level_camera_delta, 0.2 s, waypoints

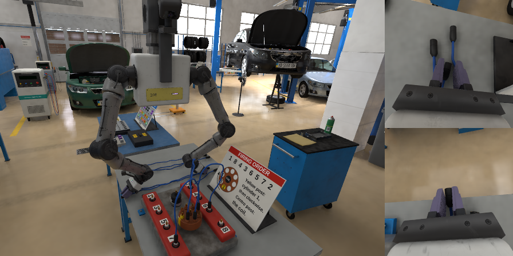R -368 820 972, -65 64 -41, -53 0 85, 16. L 115 815 1245, 67 64 37, 48 0 -88, 22. Base. Camera 849, 1 37 93, 100 -4 0

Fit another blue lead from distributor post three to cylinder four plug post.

R500500500500500500484 L499501500500501500499 B500500500
